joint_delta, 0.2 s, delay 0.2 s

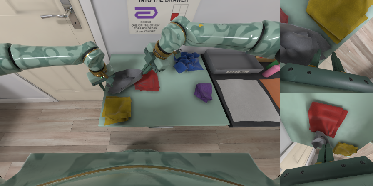R joints 99 30 -98 101 -106 66 -68, 509 -25 886, 7 43 -90, -87 -42 -26, 2. L joints 93 40 -103 104 -126 87 -108, 479 173 797, 0 -2 -100, -51 86 -1, 34. Torso joints 254. Base. Head 0 60. Camera 168 0 1271, 50 0 -87, 0 -100 0

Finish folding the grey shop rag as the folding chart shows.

R500500500500500500500499 L497499492514495493484497 B500500500 E500500
